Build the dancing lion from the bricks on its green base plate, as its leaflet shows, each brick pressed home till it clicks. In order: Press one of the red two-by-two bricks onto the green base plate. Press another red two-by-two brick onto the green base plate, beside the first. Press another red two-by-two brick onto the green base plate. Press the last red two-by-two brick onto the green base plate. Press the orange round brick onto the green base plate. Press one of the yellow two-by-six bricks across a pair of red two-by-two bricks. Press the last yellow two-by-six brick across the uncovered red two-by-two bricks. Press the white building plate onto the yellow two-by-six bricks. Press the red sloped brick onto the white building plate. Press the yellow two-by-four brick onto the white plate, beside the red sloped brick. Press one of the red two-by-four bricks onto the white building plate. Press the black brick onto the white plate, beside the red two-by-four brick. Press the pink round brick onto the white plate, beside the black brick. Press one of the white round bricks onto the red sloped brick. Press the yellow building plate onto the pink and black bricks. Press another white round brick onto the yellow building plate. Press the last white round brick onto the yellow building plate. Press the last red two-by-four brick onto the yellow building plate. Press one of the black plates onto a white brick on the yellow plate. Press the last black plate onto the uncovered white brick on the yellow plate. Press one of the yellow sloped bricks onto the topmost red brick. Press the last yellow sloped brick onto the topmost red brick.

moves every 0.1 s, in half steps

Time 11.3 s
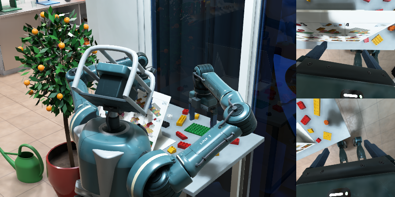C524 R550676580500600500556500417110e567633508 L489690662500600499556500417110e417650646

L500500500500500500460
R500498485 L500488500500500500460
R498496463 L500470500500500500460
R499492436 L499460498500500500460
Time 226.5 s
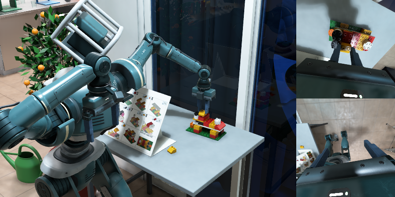C524 R463640504500600500445500416110e409611459 L565717690500600500580500439031e500625696

L498512502
L498516500
L498522500
L500528500500500500500
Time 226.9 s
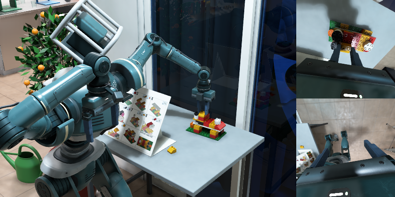C524 R463640504500600500445500416110e409611459 L565719691500600500580500440031e501625696

L498530500
L498532500
L498530500500500502500
L498518500
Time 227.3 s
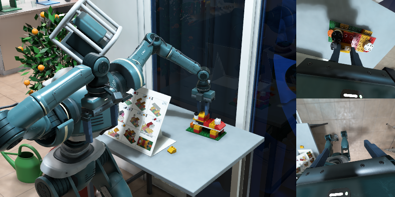C524 R462640504500600500445500416110e409611459 L565719691501600500580499440031e501626696

L498506500
L498504500
hold
hold
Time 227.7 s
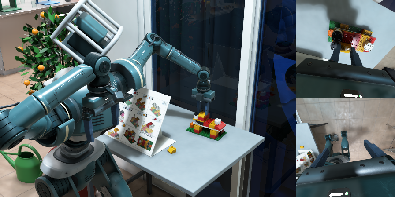C524 R463640504500600500445500416110e409611459 L565719691501600500580499440031e501625696

hold
L498502500500500502517
L498500500
L500498500
L500496500
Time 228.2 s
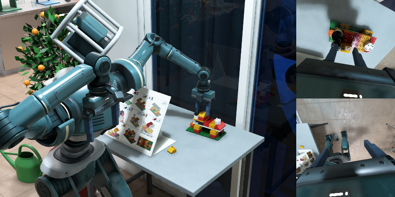C524 R463640504500600500445500416110e409611459 L565719691500600500580500440048e501625696

L500496500
hold
hold
hold
hold
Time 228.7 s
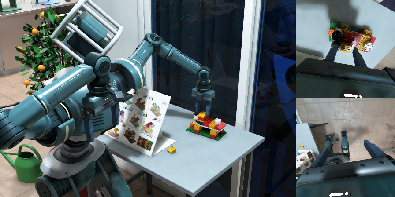C524 R463640504500600500445500416110e409611459 L565719691500600500580500440048e501625696

Le510484492
L500498500e517470485
Le519464481
Le519470481
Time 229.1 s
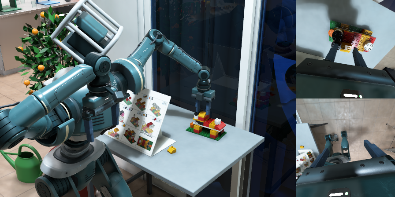C524 R463640504500600500445500416110e409610459 L565718691500600500580500440048e503620694

Le521472479
Le521472479
Le523472477
Le523472475
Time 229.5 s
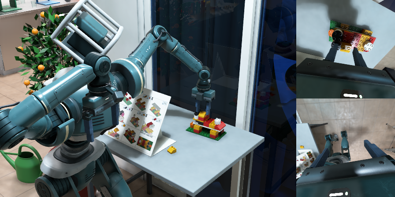C524 R463640504500600500445500416110e409611459 L565718691500600500580500440048e508614689

Le525474473
Le525476473
Le525478473
L502500500e525480471
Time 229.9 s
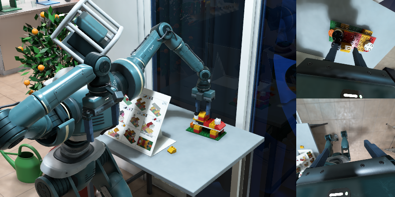C524 R463640504500600500445500416110e409611459 L565718691500600500580500440048e513609684

Le525482471
Le521486475
hold
hold
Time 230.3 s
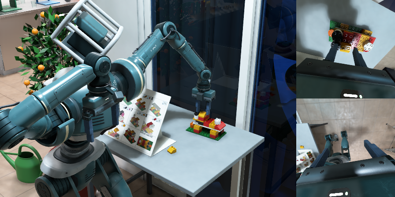C524 R463640504500600500445500416110e409611459 L565718691500600500580500440048e517606679

L500500500
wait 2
L498476498498502500500
L494454494496504502500e468478507
L475448473492508504500e453474516
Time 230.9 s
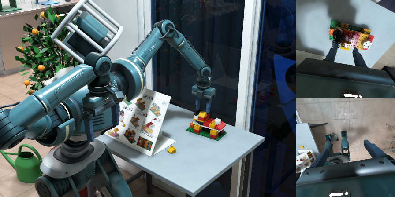C524 R463640504500600500445500416110e409611459 L565715690500600500579500439048e514604679

L452462450490512508500e454472512
L437494433488514510500e472478503
L431526425488516512500e494494498
L431546421486516513500e508508500
